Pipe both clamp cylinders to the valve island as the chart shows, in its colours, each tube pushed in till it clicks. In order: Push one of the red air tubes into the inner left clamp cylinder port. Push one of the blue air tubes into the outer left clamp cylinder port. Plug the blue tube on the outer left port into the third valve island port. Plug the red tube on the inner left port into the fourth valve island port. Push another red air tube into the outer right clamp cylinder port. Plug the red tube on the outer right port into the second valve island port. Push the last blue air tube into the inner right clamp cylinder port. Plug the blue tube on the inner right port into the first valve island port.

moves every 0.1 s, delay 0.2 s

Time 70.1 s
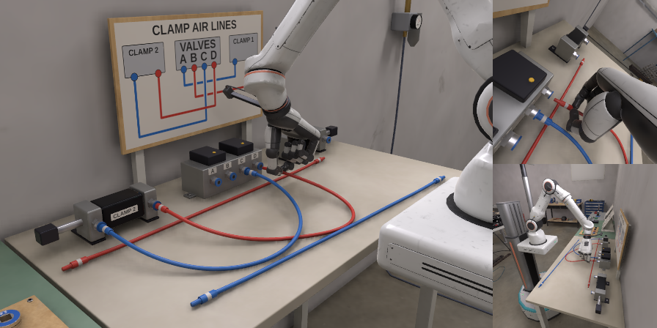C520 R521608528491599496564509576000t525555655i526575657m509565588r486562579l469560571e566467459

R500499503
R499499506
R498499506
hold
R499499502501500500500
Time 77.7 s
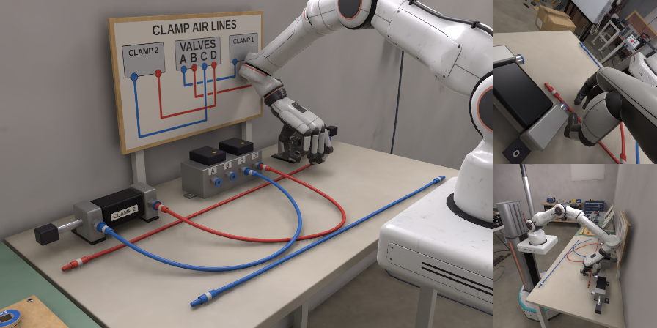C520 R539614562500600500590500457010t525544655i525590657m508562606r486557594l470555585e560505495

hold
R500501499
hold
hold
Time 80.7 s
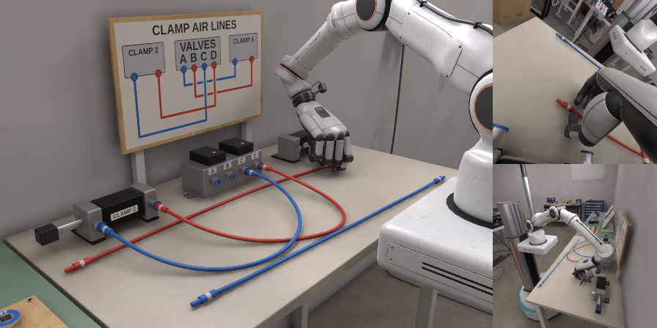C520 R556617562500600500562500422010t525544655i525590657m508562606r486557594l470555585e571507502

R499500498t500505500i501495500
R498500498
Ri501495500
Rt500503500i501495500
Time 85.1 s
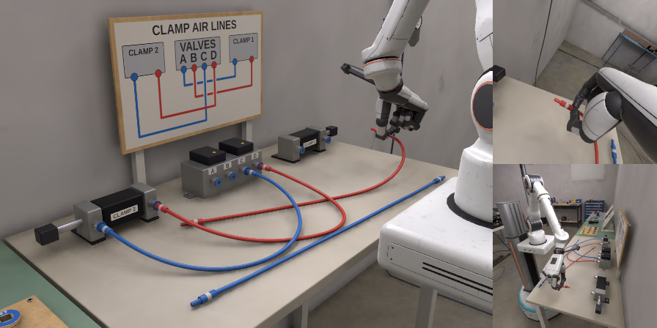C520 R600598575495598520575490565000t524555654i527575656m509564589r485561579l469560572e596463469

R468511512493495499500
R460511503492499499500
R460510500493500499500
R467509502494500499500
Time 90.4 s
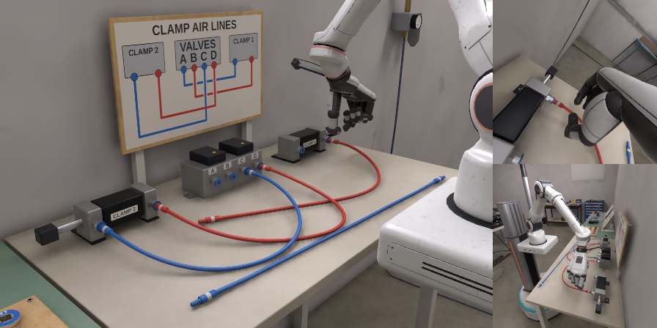C520 R568596583497600505568498573010t524544655i525590657m509562605r486558593l469556584e584471479

R472494454508488502500
R472497455507488503500
R471497455507487503500
R471497455505487502500
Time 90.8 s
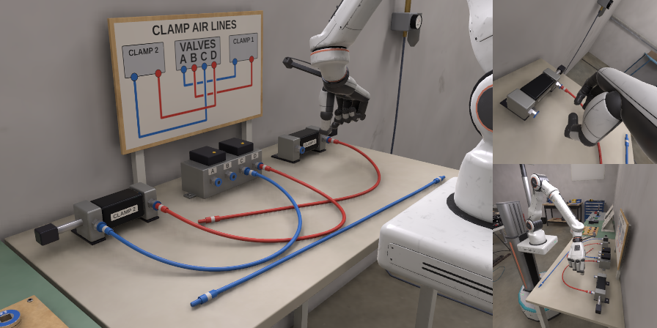C520 R556591564493598517555490583010t524544655i525590657m509562605r486557594l469556584e585461462

R471498456503486501500
R470498456502485500500
R470499457500485500500
R469501459499486500500
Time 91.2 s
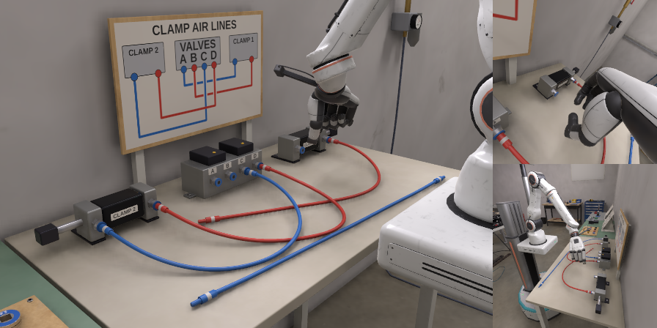C520 R543590544487597523537483591010t524544655i525590657m509562605r486557594l469556584e587456449

R467503460499485500500
R465505461499485499500
R465508463498485499500
R464509464497485498500
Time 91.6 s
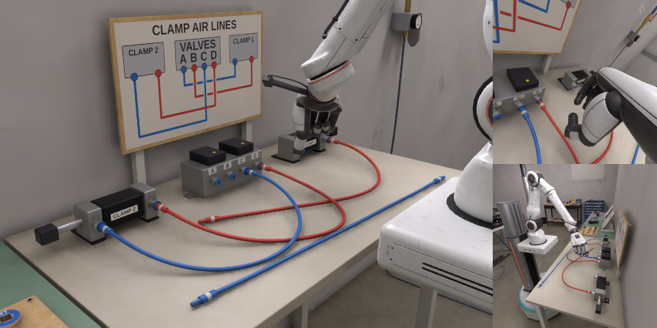C520 R529590526484596521516482597010t524544655i525590657m509562605r486557594l469556584e589454441

R464510465496486496500
R462510464494486495500
R462509465493486494500
R463509466493487493500
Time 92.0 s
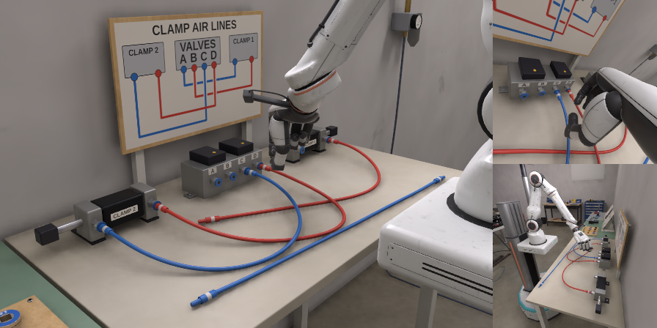C520 R513595509486598514495485599010t524544655i525590657m509562605r486557594l469556584e584455439

R463510466493488493500
R465513467494489494500
R470515472495491495500
R477517478496493497500
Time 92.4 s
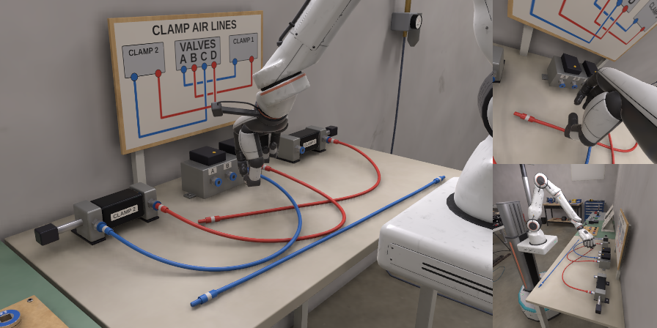C520 R497599493495600504476495597010t524544655i525590657m509562605r486557594l469556584e577457438

R483517484498495499500
R489515489499498500500
R493512493
R498507497
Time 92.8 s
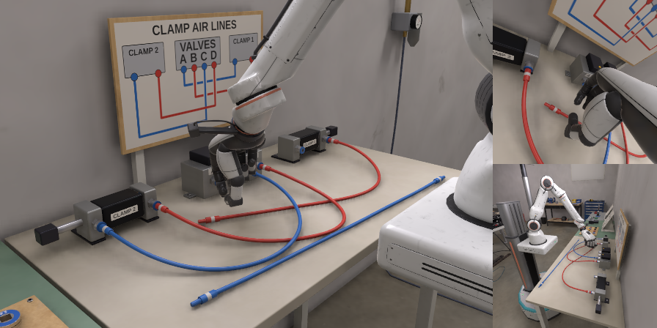C520 R488607484500600501467499594010t524544655i525590657m509562605r486557594l469556584e567461438

hold
R501499500
hold
R501501500
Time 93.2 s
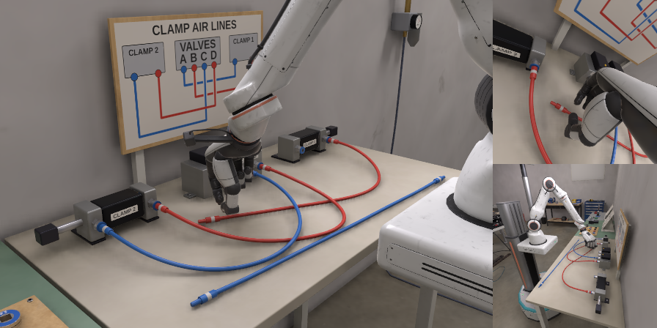C520 R487610482500600500467500594010t524544655i525590657m509562605r486557594l469556584e563463438

R501507500
R501514500500501500500
R501516500500502500500
R501514500
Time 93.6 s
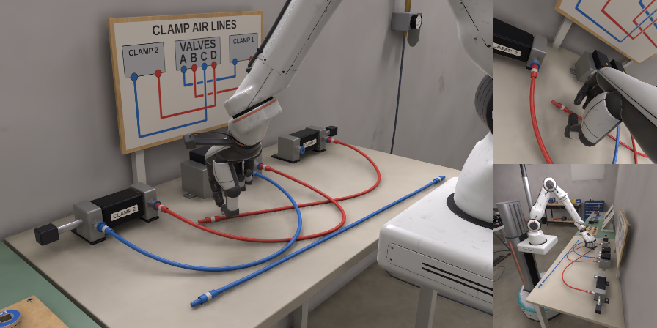C520 R487612482500600500467500594010t524544655i525590657m509562605r486557594l469556584e562464438

R501511500
R501507500
R501504500
hold
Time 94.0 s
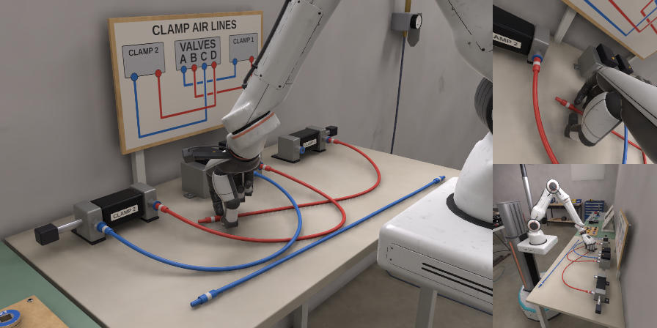C520 R487618482500600500469500595010t524544655i525589656m509562605r486557594l469556584e557467439

hold
R502501499t500504500i500496501
R502500499
Rt500504500
Rt500503500i500496501
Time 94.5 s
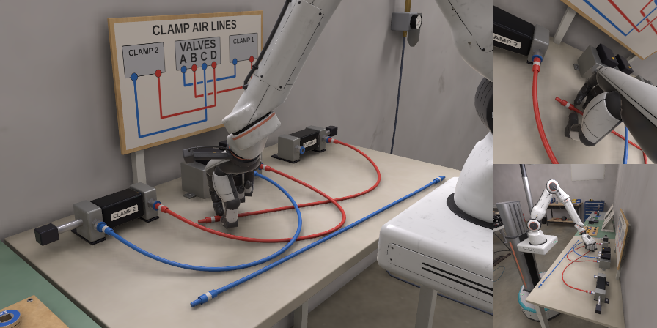C520 R487618482500600500469500595007t524546655i525587656m509562605r486557594l469556584e557467440

Rt500503500i500496501
Rt500503500i500496501
Rt500504500i500495500
Rt500504500i500495500
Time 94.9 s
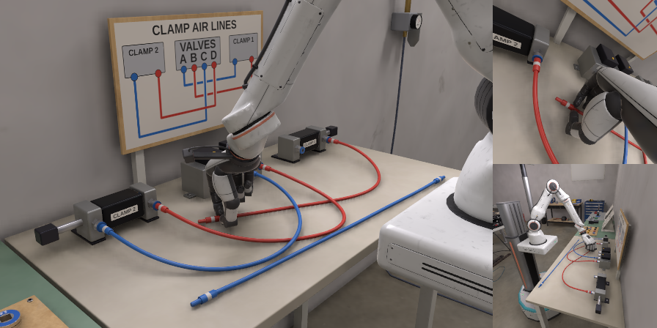C520 R487618482500600500469500595001t524550655i525583657m509562605r486557594l469556584e557467439

Rt500504500i500495500
Rt500504499i500495500
Rt500505499
R502501499t500500499i500498500
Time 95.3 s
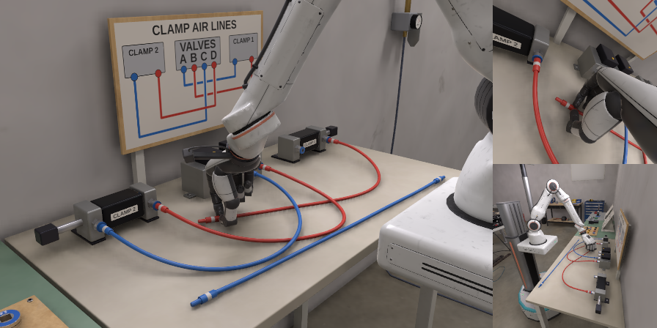C520 R487617482500600500469500595000t524553656i526579657m509562605r486557594l469556584e557467439

R502499499t501509495i501491495m500500498r500500498l501500499
R502497500t502518490i503483490m500499495r500500496l501500496
R501491500t503521488i504481488r500500496
R501485500500501500500t501516492i500486492m500500495r500500496l501501496
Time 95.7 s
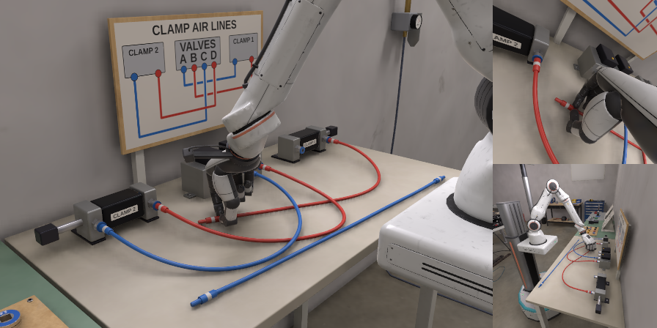C520 R487617482500600500469500595000t524554655i526577657m509562604r486557593l470556584e557467439

R503480500501504502500t500511494i495492495m500500495r500500496l501501496
R504478501502508504500t502512494i501489494r500500496
R505479502503512506500i502490494m500500496r500501496l500501497
R507483502504514507500i502489494m500500496r500501496l500501497
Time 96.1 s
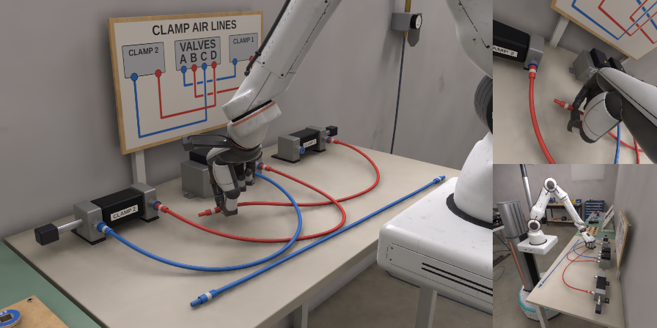C520 R487610482498600501473498596000t523555654i526576656m509561597r486557587l470557578e561464438

R510485503504516507500t503515493i502487493m500500496r499501496l500501497
R511487504504516507500t504517491i503485491m500500496r499501496l500501497
R512490505503516506500t504519490i504483490m500501497
R513493507502517505500t504521488i504481488r500502498l500501498
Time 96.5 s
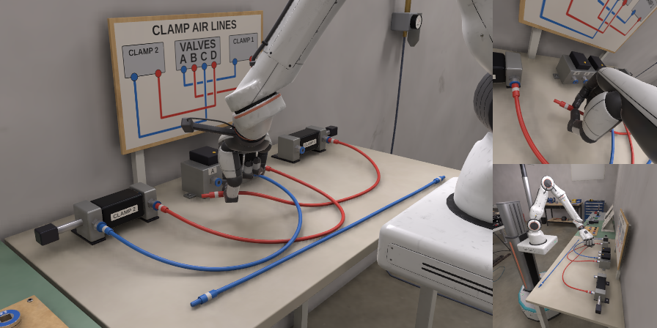C520 R490603484488599508496491600000t523556655i526576656m509561593r486558583l470558575e566461435

R514495508501517504500t505523487i504480487m500502498
R514497508500517503500r500502499
R514498509500518502500r499502499
R513499510499518501500
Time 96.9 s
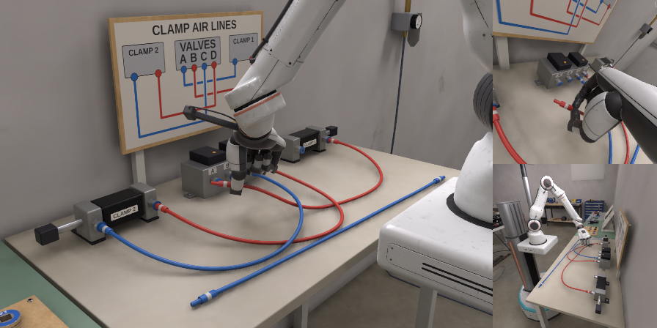C520 R495600487483597514522489597000t523556654i527575656m509563589r486560580l469559572e566461434

R513500510499517501500
R513501511499517501500
R513502512498517500500
R512504514498518499500
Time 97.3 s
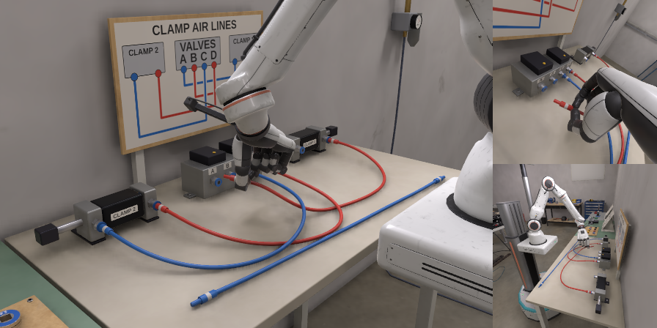C520 R500600492484597518547492588000t523556655i527575656m509564589r485561580l469560572e564462436

R510506515497516497500
R509508517496514495500
R507509520494508493500
R504511522493503491500
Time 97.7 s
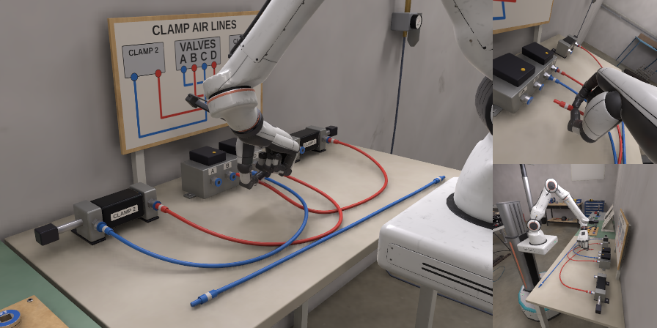C520 R505602498491598517568493573000t523556655i527575656m509564589r485561580l469560572e559466440

R499510521496500493500
R495509517498500497500t504519490i503483490r500501499
R494506512t504518490i503484490
R496503508t504520489i503482489
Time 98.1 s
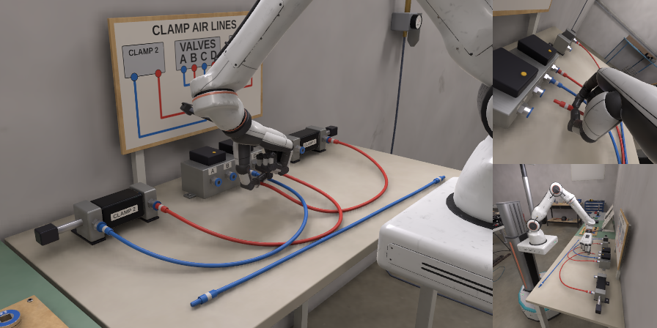C520 R506607507503600509571491570000t523556655i527575656m509564589r485561580l469560572e552472448

R498500503
Rt504516492i502486492m500501498r500501498l500501499
Rt503511494i501490495
Rm500501499r500500499
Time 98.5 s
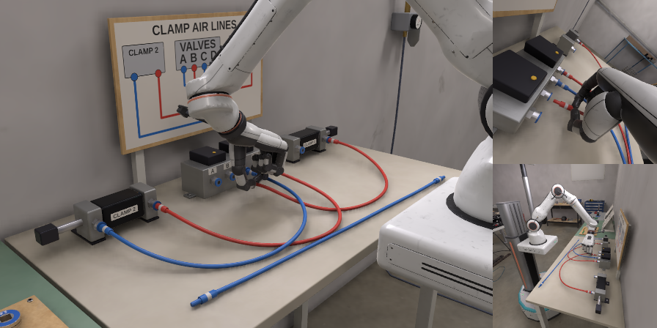C520 R504609510503600509571491570000t523556655i527575656m509564589r486562579l469560572e550475450

Rt503511494m500500501l501499501
Rr500500501
hold
R502499501
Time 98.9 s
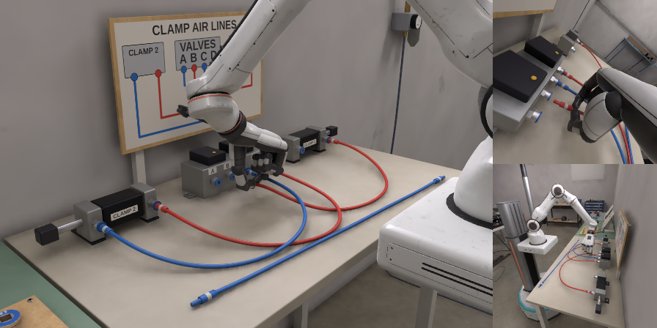C520 R504609510503600509571491570000t523555655i527576657m509565588r486562579l469560571e550475450

Rr499500500
hold
hold
R500497501
R498496502
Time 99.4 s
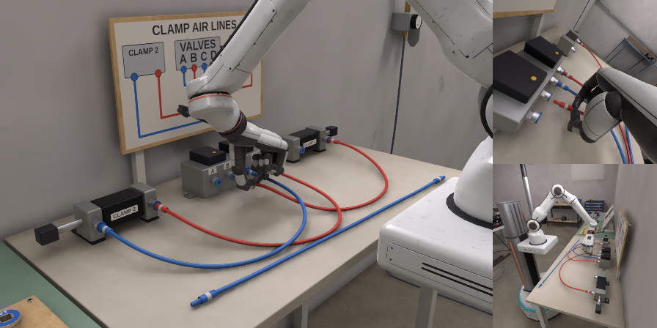C520 R504609510503600509571491570000t523555655i527576657m509565588r485562579l469560572e550475450

R498495503
R498495503
R499497503500500500500
R499499502
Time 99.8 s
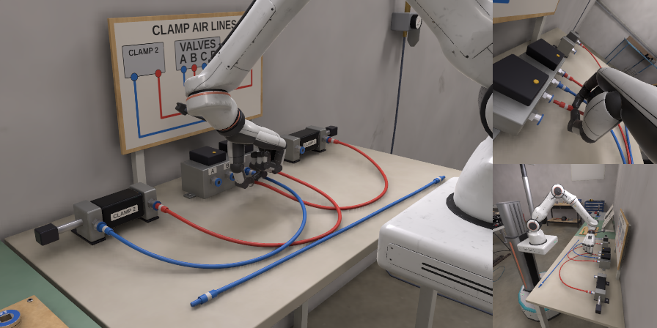C520 R503607511503600509571491570000t523555655i527576657m509565588r485562579l469560572e550475451

R499499502
hold
R500499501
R499499502
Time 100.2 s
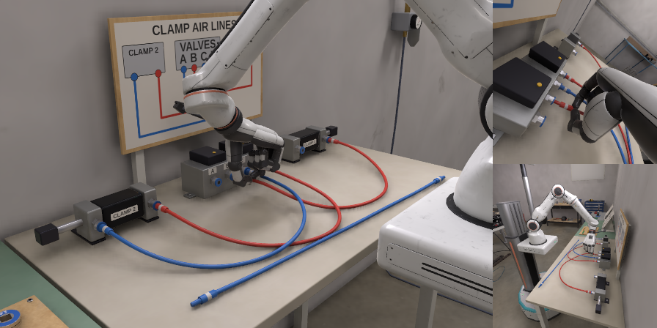C520 R502607512503600509571491570000t523555655i527576657m509565588r485562579l469560572e550476451

hold
hold
hold
R501501500502500502500
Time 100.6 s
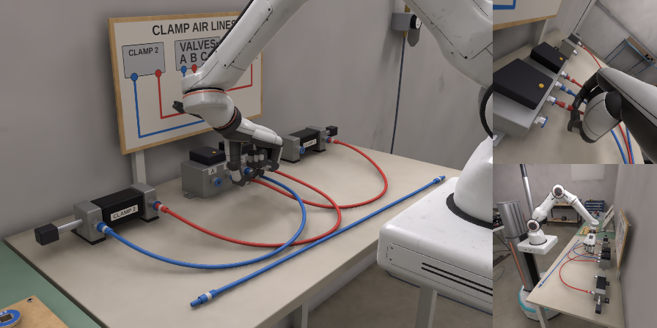C520 R502607513503600509571491570000t523555655i527576657m509565588r485562579l469560572e549476451

R500502500504500504500
R500502500504501505500
R500502500504501505500t503513494i502489494
R498501503t504515492i503487492m500499501
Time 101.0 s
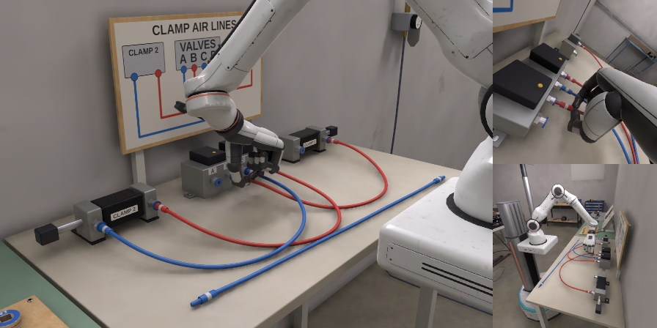C520 R501608513499599513572492569000t523555655i527576657m509565588r485562579l469560572e550475451

R495499505t504517491i503485491
R493499507t503519489i501482489
R493498507t503522488i500481488
R493498507t506523486i505479486
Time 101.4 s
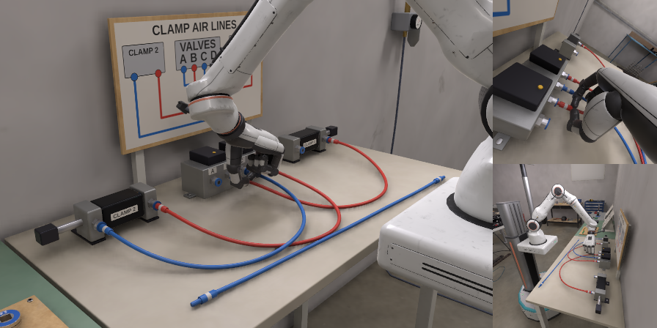C520 R500609514496599516573492568000t523556655i528576656m509564589r485562579l469560572e549476451

R491498509
hold
hold
R498499502t506523487i505479487
